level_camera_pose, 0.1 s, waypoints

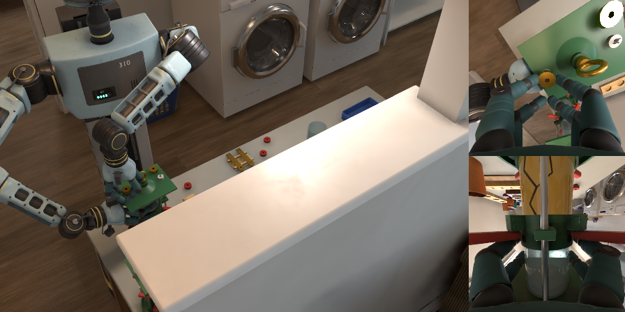R -280 1188 989, 81 21 54, -56 0 83, 68, tips 19 -42 131, 19 43 131, -19 38 131, -19 -38 131. L -318 1097 942, 0 100 0, 99 0 11, 20, tips 19 18 130, 19 -18 131, -19 -8 128, -19 9 128. Base. Camera 1343, -1 71 70, 100 2 0
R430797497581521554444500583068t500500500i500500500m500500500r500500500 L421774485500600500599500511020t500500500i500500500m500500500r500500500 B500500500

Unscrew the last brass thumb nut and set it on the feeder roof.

R430797497581520554445500583054t499534494i505450483m504454482r504546483 L421773485500600500599500511004t500490497i500517493m500509496r500492496
